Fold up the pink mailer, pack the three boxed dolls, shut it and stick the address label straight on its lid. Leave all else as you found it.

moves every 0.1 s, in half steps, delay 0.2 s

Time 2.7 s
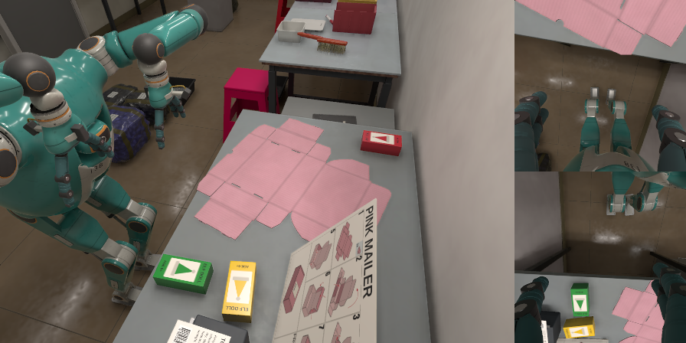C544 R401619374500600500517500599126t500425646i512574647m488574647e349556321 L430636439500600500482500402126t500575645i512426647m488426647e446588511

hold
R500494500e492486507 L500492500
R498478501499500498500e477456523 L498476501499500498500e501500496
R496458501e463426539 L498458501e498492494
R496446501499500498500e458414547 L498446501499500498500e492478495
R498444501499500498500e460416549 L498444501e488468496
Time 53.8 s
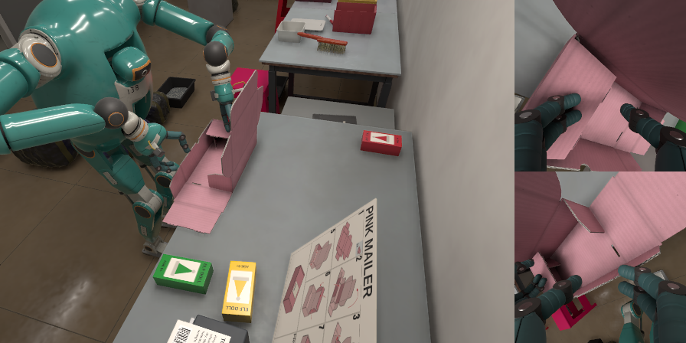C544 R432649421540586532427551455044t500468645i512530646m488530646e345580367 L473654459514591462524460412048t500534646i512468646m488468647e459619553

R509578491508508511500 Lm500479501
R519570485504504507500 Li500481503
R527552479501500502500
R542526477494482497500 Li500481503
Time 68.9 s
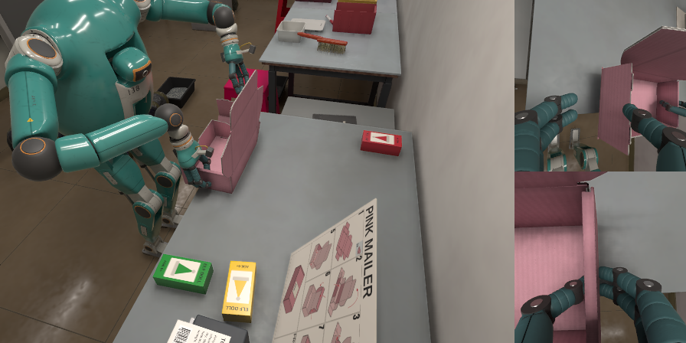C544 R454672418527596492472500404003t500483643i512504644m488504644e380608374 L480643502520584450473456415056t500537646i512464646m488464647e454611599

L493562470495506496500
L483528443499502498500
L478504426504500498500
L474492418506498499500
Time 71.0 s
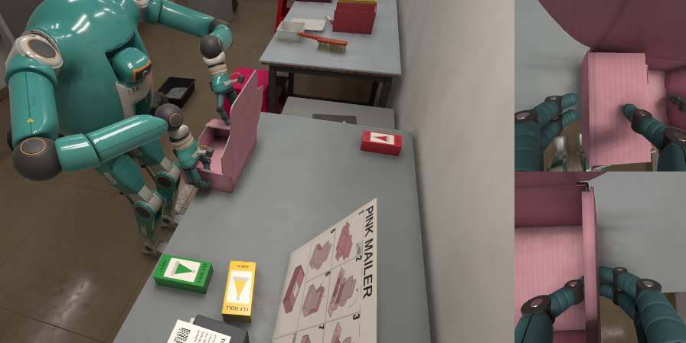C544 R454672418527596492472500404003t500483643i512504644m488503644e380608374 L472655475522589459465468412055t500537645i512465647m488464647e459621572

L496540488527500499500t500495500i500505500m500505500
L499548494529498498500t500495500i500505500m500505500
L501548502524496498500t500495500i500505500m500505500
L503540505521494498500t500498500i500505500m500505500
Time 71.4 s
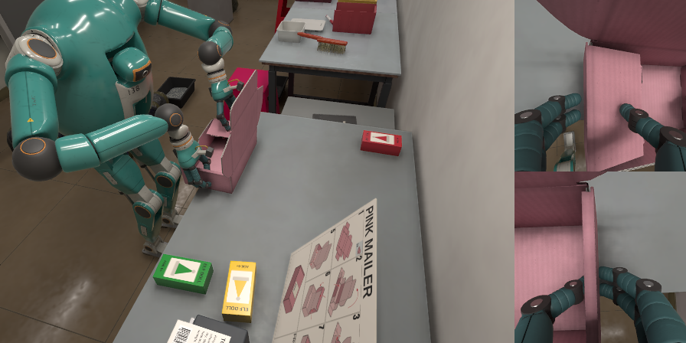C544 R454672418527596492472500404003t500483643i512504644m488503644e380608374 L471661474522593470465479409047t500533646i512469647m488469647e460620566

L503532505520494498500t500501500i500505500m500505500
L503524501519494497500i500505500m500505500
L503518496518494495500i500505500m500505500
L504514495518494495500i500505500m500505500
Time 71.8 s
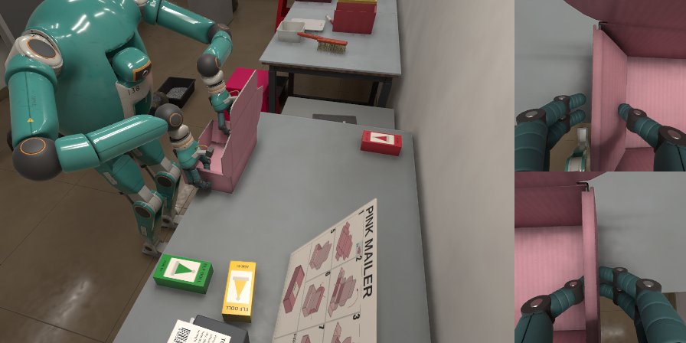C544 R454672418527596492472500404003t500483643i512504644m488503644e380608374 L471668475524596486468494405039t500531645i512475647m488474647e460620559

L504512495518496495500i500505500m500505500
L503510496512496498500i500505500m500505500
L501508497508498498500i500505500m500505500
Li500505500m500505500
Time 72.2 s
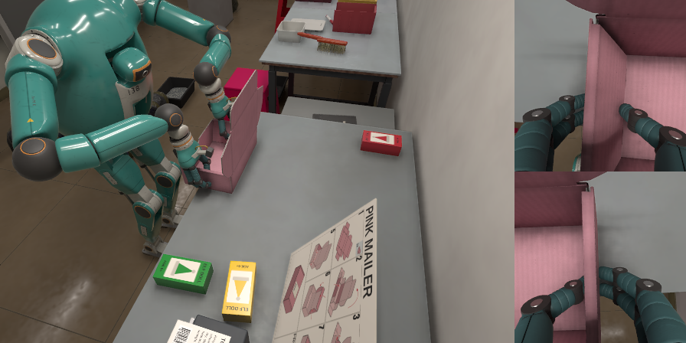C544 R454672418527596492472500404003t500483643i512504644m488503644e380608374 L472671475528596499472508404034t500532645i512481647m488481647e459619549

Lt500499500i500501500m500501500
L502504499498500501500t500489497i500508497m500507497
L501504502495502503500t500479494i500515494m500514494
L502502504490502503500t500473490i500520491m500519491
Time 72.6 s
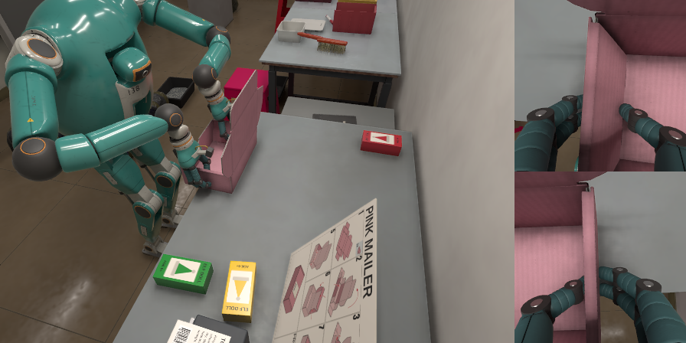C544 R454672418527596492472500404003t500483643i512504644m488503644e380608374 L472671475529596501472509404032t500532645i512483647m488483647e459618548

L502500504490502503500t500480493m500518493
L502500504490504503500t500479492i500519492m500519492
L502500504490504503500m500518493
L502500504490502503500t500479492
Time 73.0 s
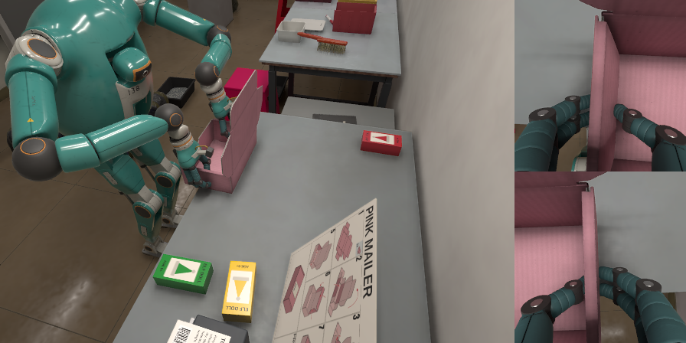C544 R454672418527596492472500404003t500483643i512504644m488503644e380608374 L472671476527596494470502405017t500523644i512489645m488489644e460620554

L502500504490502503500t500479492i500517494m500516494
L501500502490504503500
L501502502491504505500t500484493i500514494m500514494
L501500502491504505500t500483493i500515494
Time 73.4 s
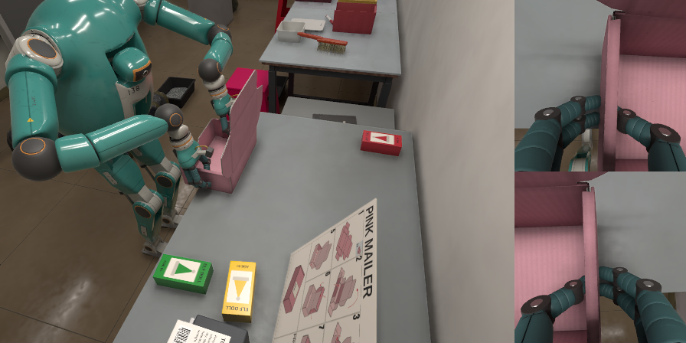C544 R454672418527596492472500404003t500483643i512504644m488503644e380608374 L472671477525596487468495405004t500516642i512495644m488495643e459621559

L502500504490504503500t500482492m500514495
Lt500481491
hold
Lt500479490
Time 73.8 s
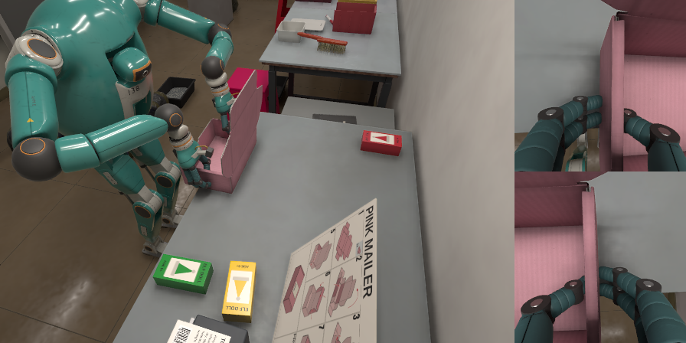C544 R454672418527596492472500404003t500483643i512504644m488503644e380608374 L473671478522596481466489406003t500517644i512497644m488497644e459622563

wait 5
L503498501
hold
hold
hold
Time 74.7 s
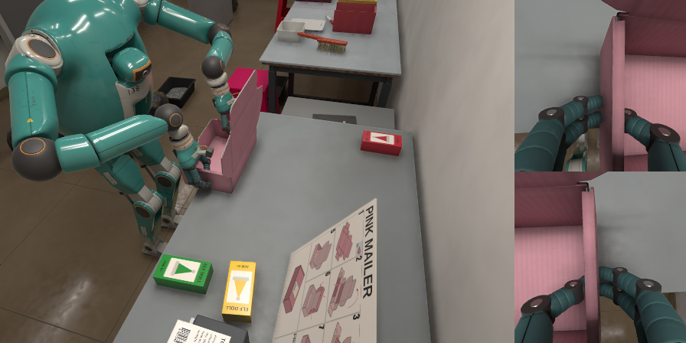C544 R454672418527596492472500404003t500483643i512504644m488503644e380608374 L473671478522596481466489406003t500518644i512497644m488497644e459621563

L500506500506500499500t500482492i500510496m500509496
L501510497512500496500t500484493i500508497m500507497
L500510496515500494500t500486494i500507497m500506497
L500512496514500497500t500488495i500507497m500505498
L501512497511500499500t500489496i500506498
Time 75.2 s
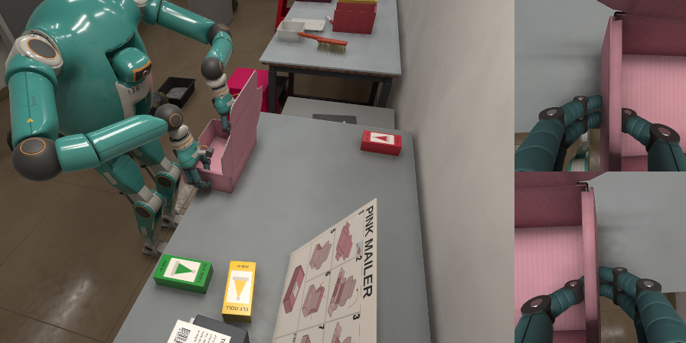C544 R454672418527596492472500404003t500483643i512504644m488503644e380608374 L473672478524596485466494406004t500518644i512496644m488497644e459621561

Lm500505499
Lt500491497m500504499
Li500506498
hold
